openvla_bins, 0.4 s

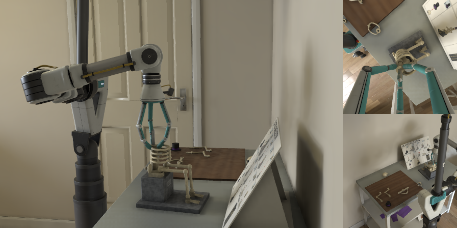R -58 103 1245, 3 99 16, 21 15 -97, 20, tips 0 -16 199, 14 8 200, -14 9 199. Camera 485, -3 -99 -16

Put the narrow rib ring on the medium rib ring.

128 128 128 128 128 128 38 128 124 129 133 131 129 123 131 129
